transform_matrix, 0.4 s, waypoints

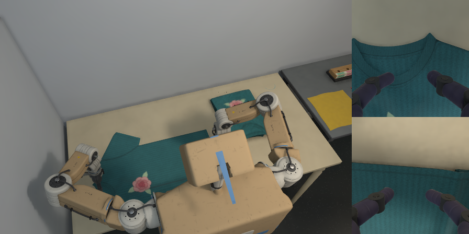R 373 -182 96, 5 0 -100, -100 0 -5, 41, tips 0 -30 146, 0 28 146. L 375 443 96, 5 8 -100, 100 0 5, 43, tips 0 30 146, 0 -29 146. Base. Camera -306 209 1409, 59 -15 -80, -28 -96 -3
right matrix: -0.001 -0.999 0.048 0.373 -1.000 0.000 -0.004 -0.182 0.004 -0.048 -0.999 0.096; gripper: 0.041; thumb: 0.000 -0.030 0.146; index: 0.000 0.028 0.146
left matrix: -0.006 0.999 0.053 0.375 0.997 0.002 0.079 0.443 0.078 0.053 -0.995 0.096; gripper: 0.043; thumb: 0.000 0.030 0.146; index: 0.000 -0.029 0.146
base: 0.000 0.000 0.000

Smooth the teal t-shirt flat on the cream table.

right matrix: 0.000 -1.000 0.012 0.422 -1.000 0.000 0.001 -0.181 -0.001 -0.012 -1.000 0.080; gripper: 0.040; thumb: 0.000 -0.029 0.146
left matrix: -0.001 1.000 0.015 0.426 0.986 -0.002 0.165 0.442 0.165 0.015 -0.986 0.080; gripper: 0.040; thumb: 0.000 0.029 0.146; index: 0.000 -0.028 0.146
